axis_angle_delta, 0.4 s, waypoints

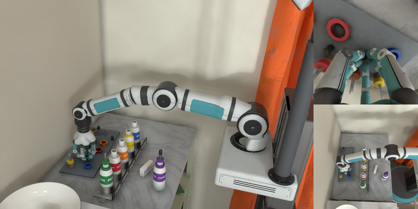R 796 30 30, 0 0 -100, 41 91 0, 18, tips 0 -17 146, 15 -5 147, 10 13 147, -10 14 147, -15 -5 147. Base. Camera 139 1166 995, 23 -85 -46, -96 -28 4

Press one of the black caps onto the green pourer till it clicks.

position: 0.0 0.0 0.0; gripper: 0.0; thumb: 0.0 0.3 0.0; index: -0.2 0.1 0.0; middle: -0.1 -0.2 -0.1; ring: 0.5 -0.6 0.0; little: 0.3 0.1 0.0
base: 0.0 0.0 0.0
